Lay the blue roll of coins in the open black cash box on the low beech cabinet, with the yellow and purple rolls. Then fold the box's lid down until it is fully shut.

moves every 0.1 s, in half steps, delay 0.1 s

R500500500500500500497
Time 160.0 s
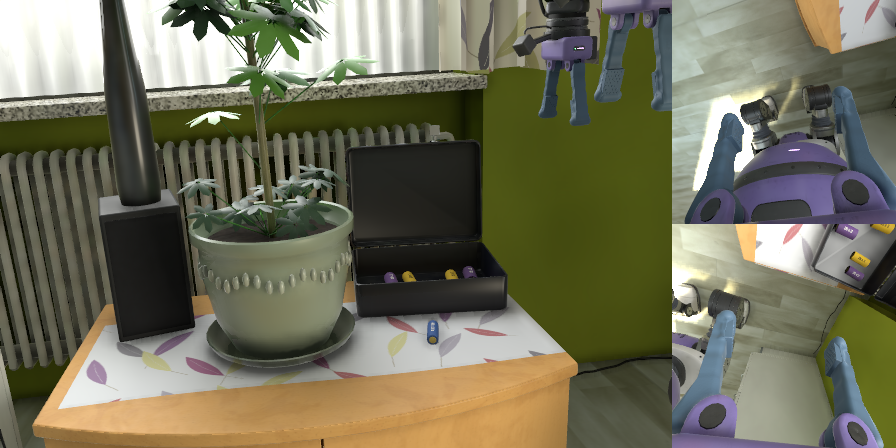C517 R592540514500600500488500599100e643459569 L582526430500600500488500599100e590479350

R496516500500494500500
R487540499500486500493
R477568496501478502500
R467588494501470502494
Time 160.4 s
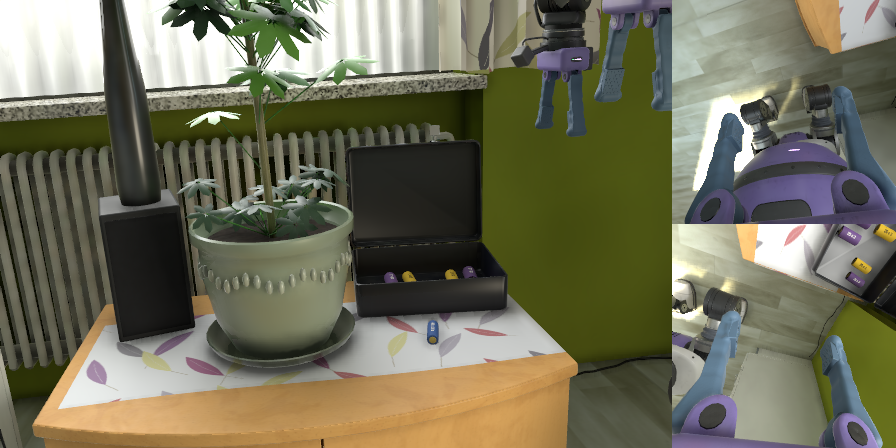C517 R589549514500600500478500598091e642471570 L582526430500600500488500599100e590479350

R461596494503464501500
R455594495503462503495
R449590492503462503500
R447584491501462504494
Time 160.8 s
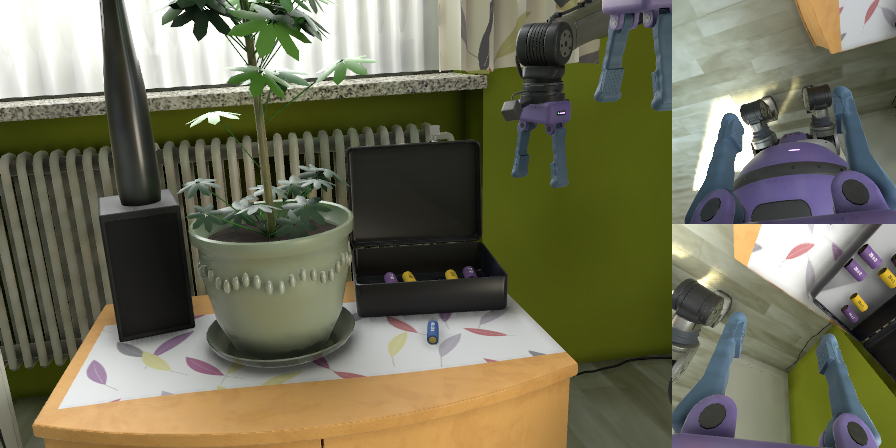C517 R581567513499600501455499589080e640493566 L582526430500600500488500599100e590479350

R445578492501462504500
R443570493503462503494
R438564490503462503500
R436558491501462504494
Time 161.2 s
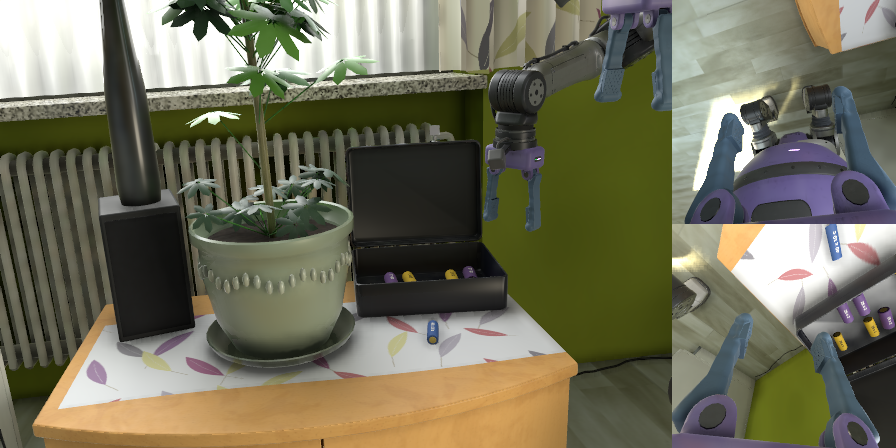C517 R569584511498600502432497573068e634510557 L582526430500600500488500599100e590479350

R432554491501462502500
R425550489501462504495
R419550487501462504500
R416554489501462504494
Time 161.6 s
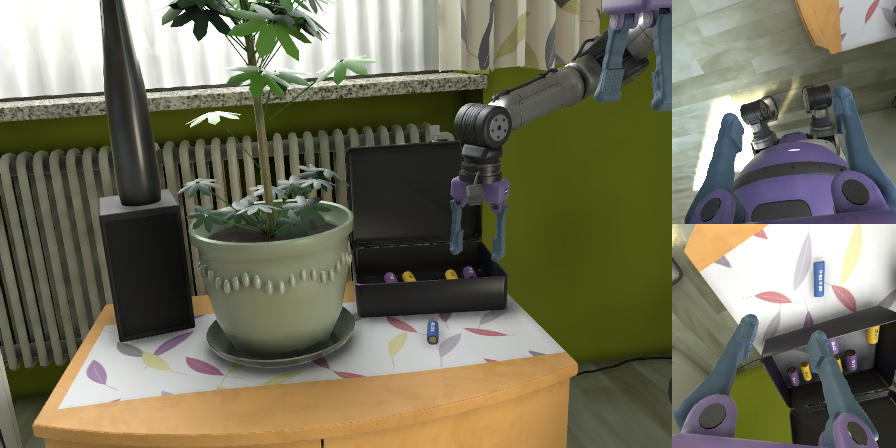C517 R553596508496600502414496550057e624519547 L582526430500600500488500599100e590479350

R420560489501464504500
R434568490501464504497
R455562495501468504500
R475550497501474504500
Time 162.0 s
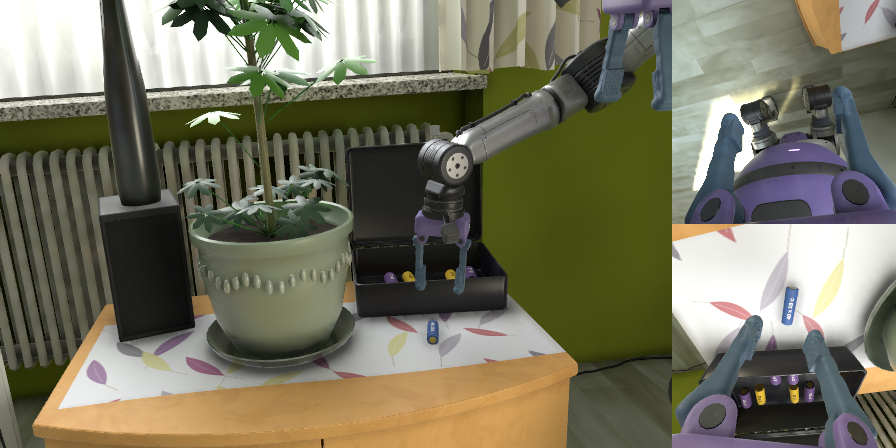C517 R538610506495600501403495524048e612525532 L582526430500600500488500599100e590479350

R489532500501484504500
hold
R501502502
hold
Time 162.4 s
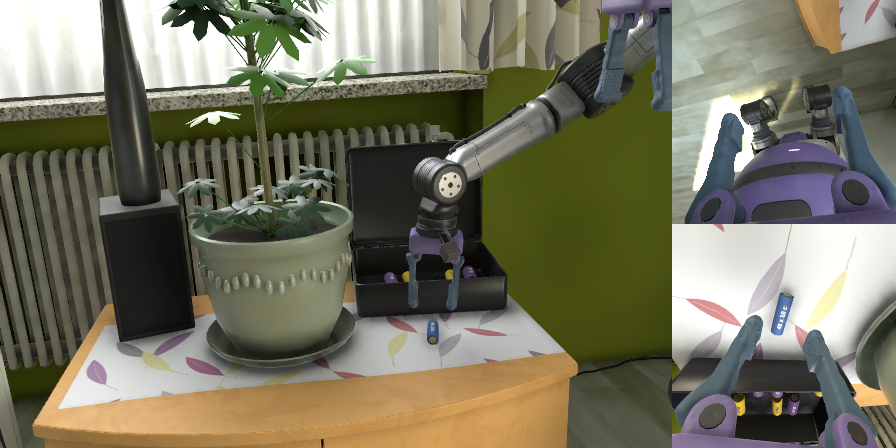C517 R535615506493600501401493514048e609526526 L582526430500600500488500599100e590479350

hold
R500512500
R500532500
R499546498
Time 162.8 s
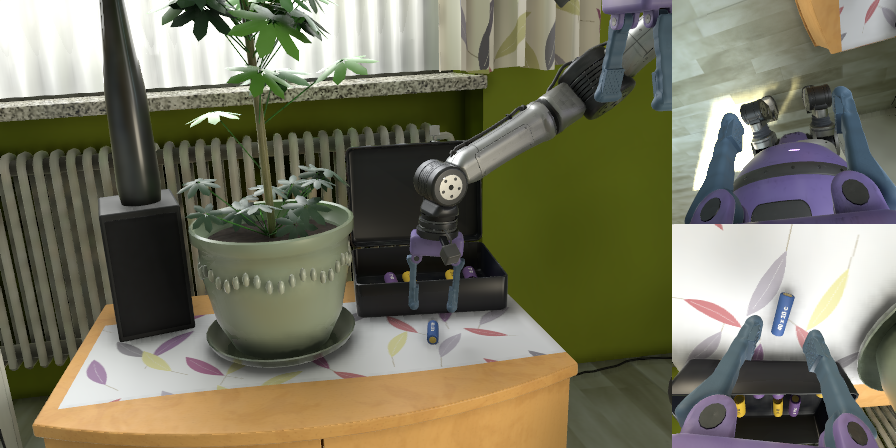C517 R536618506493600501401493514048e609527526 L582526430500600500488500599100e590479350

R499548498
R500544500
R500534500
R500520500
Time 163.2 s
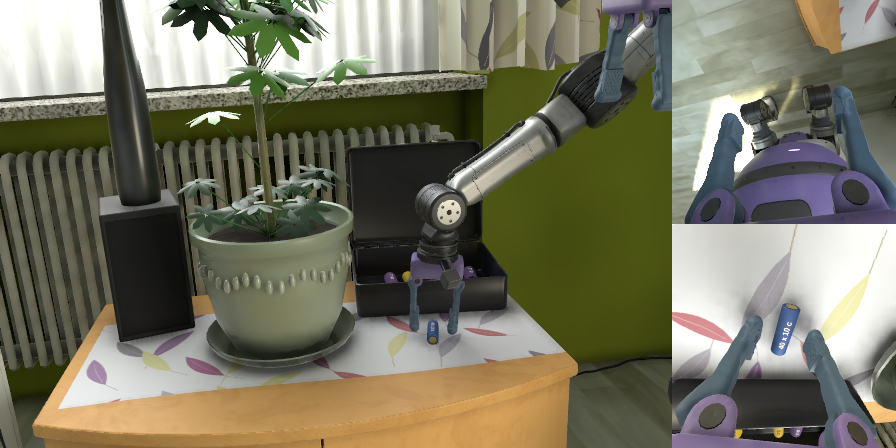C517 R536628506493600501401493515048e606530516 L582526430500600500488500599100e590479350

R500508500
hold
R500500500500500500460
R500500500500500500460
R500500500500500500460
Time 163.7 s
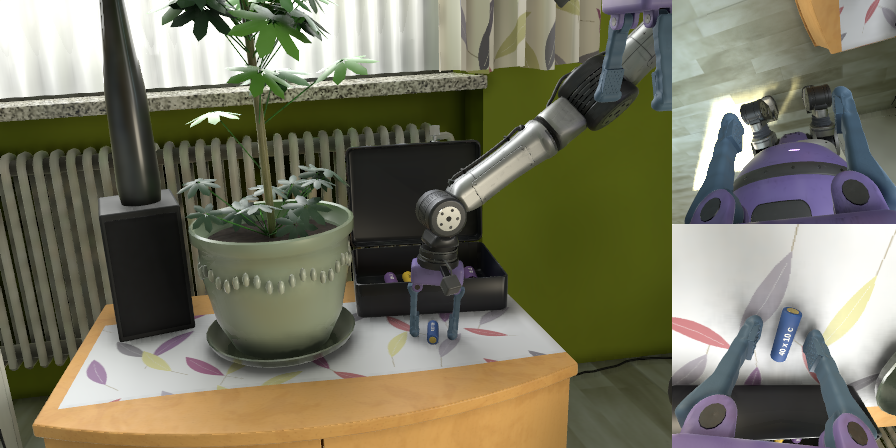C517 R536629506493600501401493515048e605530515 L582526430500600500488500599100e590479350

R500500500500500500460
R500500500500500500473
hold
hold
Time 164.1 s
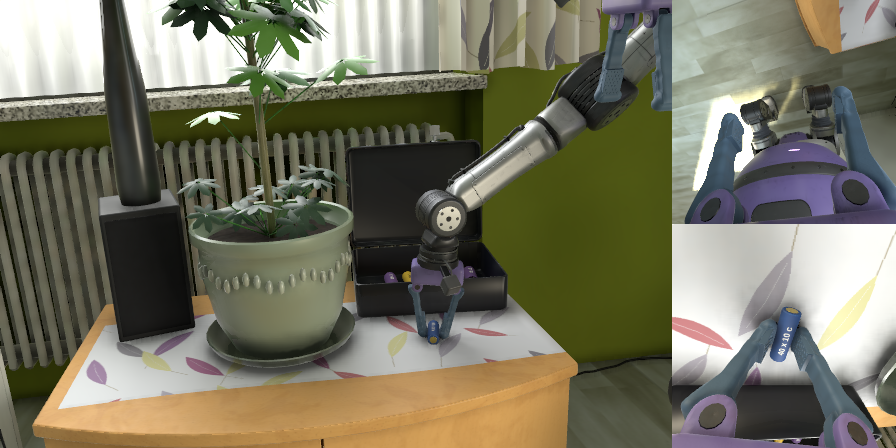C517 R536629506493600501401493514019e605530515 L582526430500600500488500599100e590479350

hold
R498476501499498498500
R501450502499496498500
R504426511499494498500
R513416523500494496500
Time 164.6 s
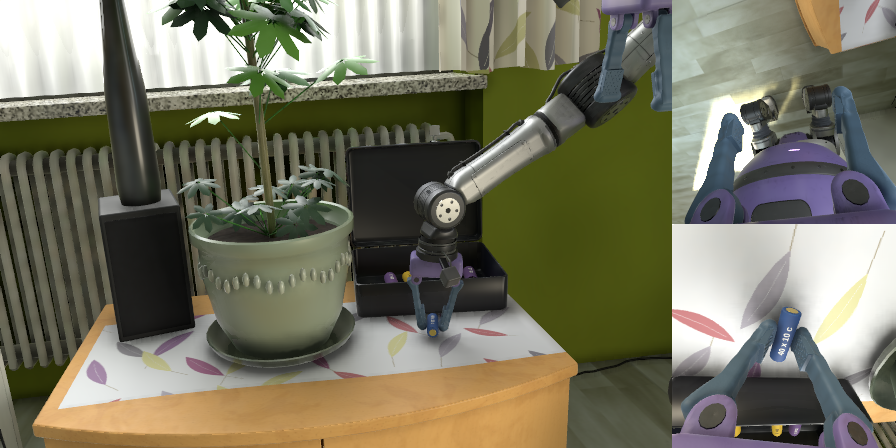C517 R536624506494600501401493513019e607529520 L582526430500600500488500599100e590479350

R528426547500492496500e528466579
R538450569499492496500e536466578
R544474583499494496500
R548492586499494496500
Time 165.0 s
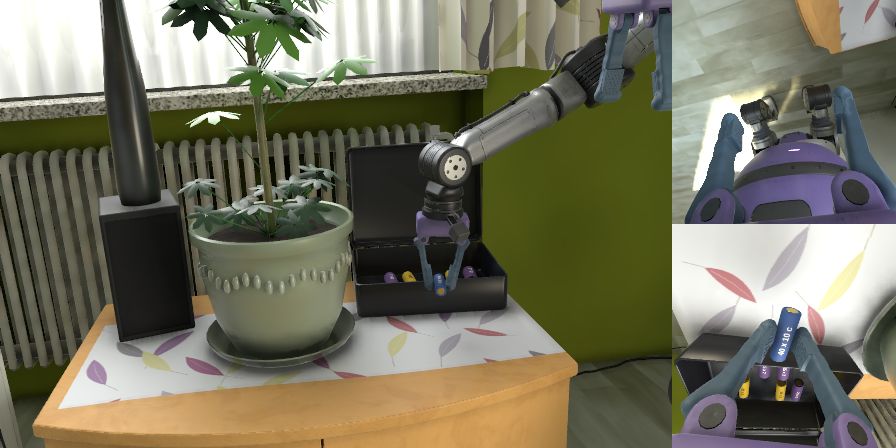C517 R542609518496600501400496507019e616521540 L582526430500600500488500599100e590479350

R548498588499494496500
R548502588500494496500
R544516582501494497500
R538534569501494497500
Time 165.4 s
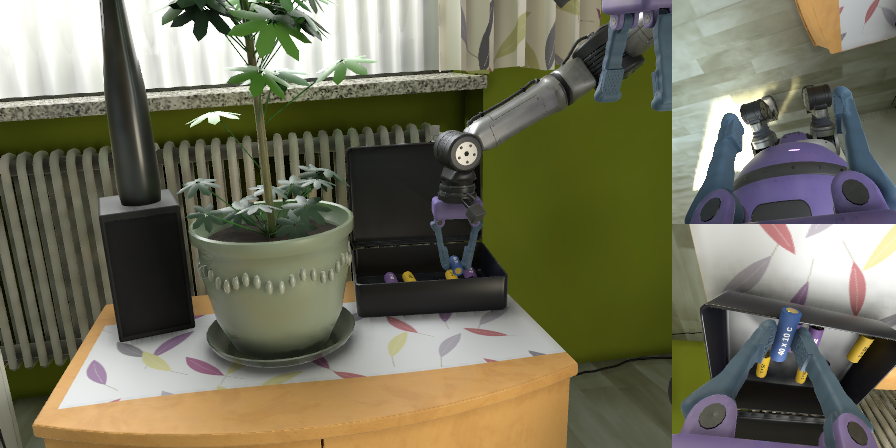C517 R552609534498600500400498503019e623517548 L582526430500600500488500599100e590479350

R523538542499494498500
R509534516499496498500
R501520504
hold
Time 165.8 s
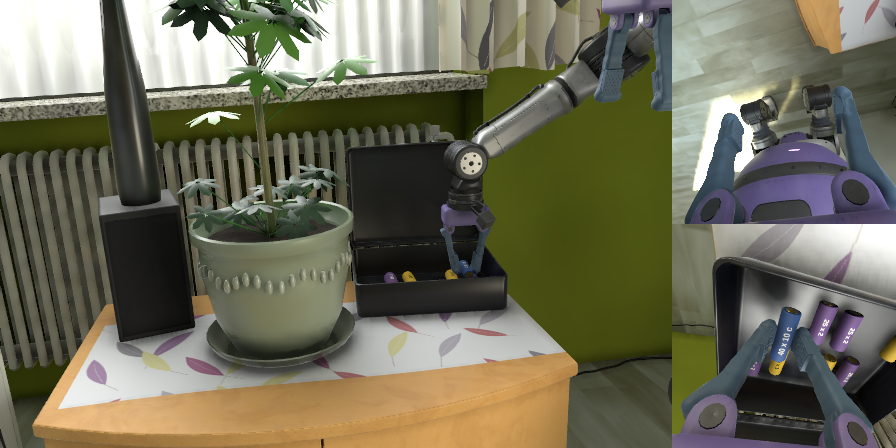C517 R557616544500600499400500499019e625518548 L582526430500600500488500599100e590479350

hold
hold
R501518497
R501536497
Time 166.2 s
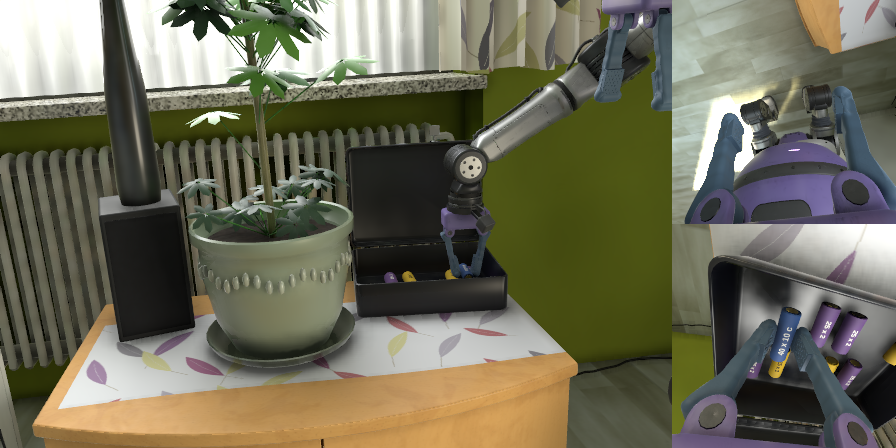C517 R557618545500600500400500499019e625519547 L582526430500600500488500599100e590479350

R501542497
R500536500
R500526500
R499518498
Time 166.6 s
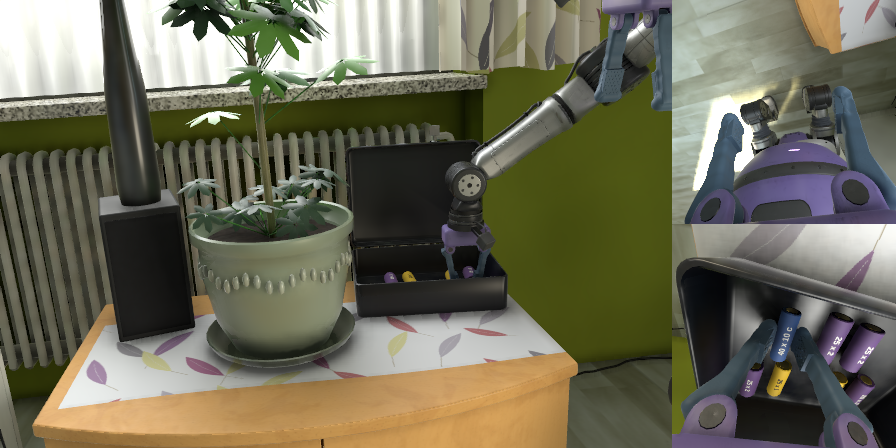C517 R557626544500600500400500499019e622523542 L582526430500600500488500599100e590479350

R500508500
R500504500500500500514
hold
hold
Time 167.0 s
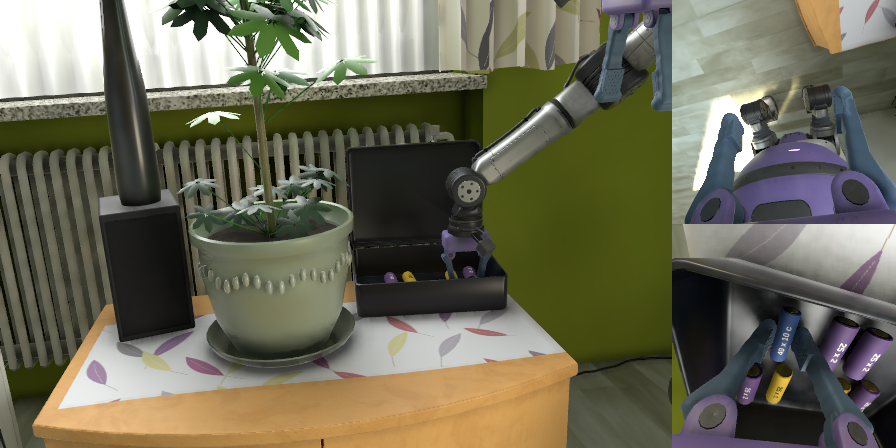C517 R557628544500600500400500499027e621525539 L582526430500600500488500599100e590479350

R500500500
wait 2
R499476503
R498450505500502500503
R494434513503512501500
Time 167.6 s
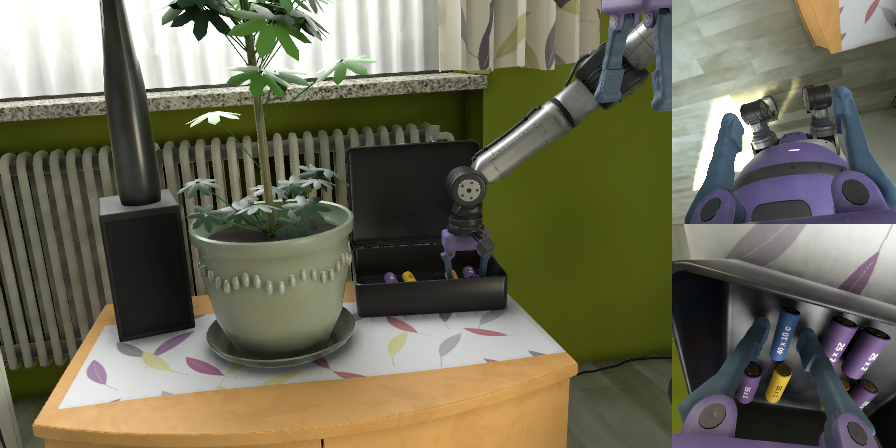C517 R557625545500600500400500499033e623522543 L582526430500600500488500599100e590479350

R489432520503522503507
R483430528504530505500
R481432533503534503504
R480432536503536503500
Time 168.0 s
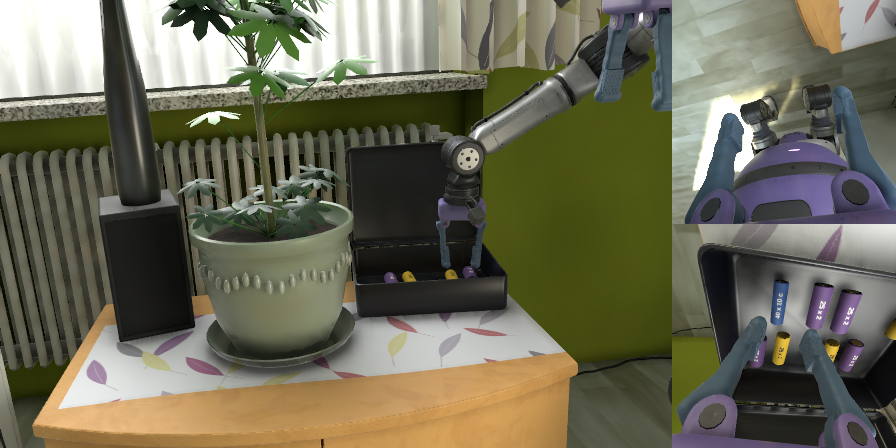C517 R555611548498600503401497514040e625516550 L582526430500600500488500599100e590479350

R480434536504536505504
R480434536504536505500e501464523
R480434536504536505503
R480432536504536505500
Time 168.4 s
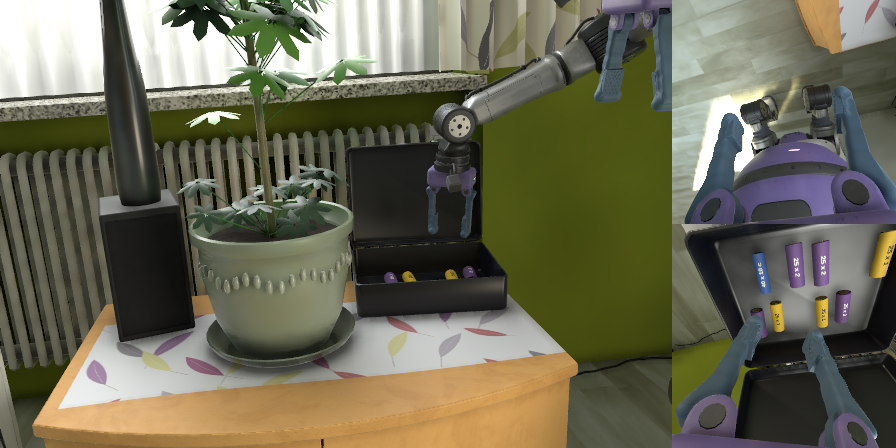C517 R551597556496600506409494540048e626509555 L582526430500600500488500599100e590479350

R482432535503536503504
R482434535503536503500
R479434534504534505504
R482434535504534505500
